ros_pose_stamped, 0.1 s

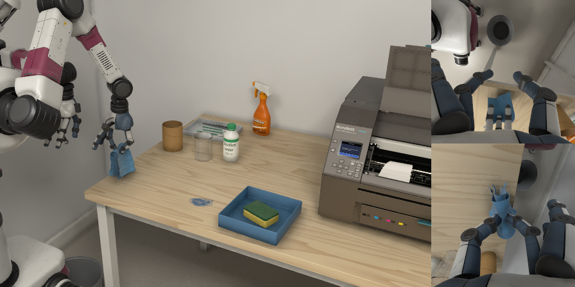R 486 -195 109, -1 9 -100, -18 98 9, 0, tips 0 -10 145, 23 82 143, 0 8 147, -23 83 143. L 455 -2 127, 0 0 -100, 99 15 0, 36, tips 0 28 145, 23 -103 129, 0 -26 147, -23 -102 129. Camera -677 -1152 807, 81 41 -42, 45 -89 2
right_pose: {position: {x: 0.4857, y: -0.1947, z: 0.1087}, orientation: {x: 0.090, y: -0.995, z: -0.045, w: 0.002}}
right_gripper: {position: 0.0000}
right_thumb: {thumb_x: 0.0000, thumb_y: -0.0100, thumb_z: 0.1449}
right_index: {index_x: 0.0230, index_y: 0.0818, index_z: 0.1434}
right_middle: {middle_x: 0.0000, middle_y: 0.0076, middle_z: 0.1471}
right_ring: {ring_x: -0.0230, ring_y: 0.0831, ring_z: 0.1427}
left_pose: {position: {x: 0.4551, y: -0.0024, z: 0.1266}, orientation: {x: -0.652, y: -0.758, z: 0.001, w: 0.000}}
left_gripper: {position: 0.0357}
left_thumb: {thumb_x: 0.0000, thumb_y: 0.0276, thumb_z: 0.1446}
left_index: {index_x: 0.0230, index_y: -0.1027, index_z: 0.1290}
left_middle: {middle_x: 0.0000, middle_y: -0.0258, middle_z: 0.1471}
left_ring: {ring_x: -0.0230, ring_y: -0.1021, ring_z: 0.1294}

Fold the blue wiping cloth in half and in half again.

right_pose: {position: {x: 0.4854, y: -0.1888, z: 0.1159}, orientation: {x: 0.090, y: -0.995, z: -0.051, w: 0.005}}
right_thumb: {thumb_x: 0.0000, thumb_y: 0.0034, thumb_z: 0.1393}
right_index: {index_x: 0.0230, index_y: 0.0796, index_z: 0.1445}
right_middle: {middle_x: 0.0000, middle_y: -0.0132, middle_z: 0.1363}
right_ring: {ring_x: -0.0230, ring_y: 0.0795, ring_z: 0.1446}
left_pose: {position: {x: 0.4556, y: -0.0026, z: 0.1262}, orientation: {x: -0.652, y: -0.758, z: 0.001, w: 0.000}}
left_gripper: {position: 0.0363}
left_index: {index_x: 0.0230, index_y: -0.1029, index_z: 0.1294}
left_middle: {middle_x: 0.0000, middle_y: -0.0260, middle_z: 0.1471}
left_ring: {ring_x: -0.0230, ring_y: -0.1019, ring_z: 0.1294}
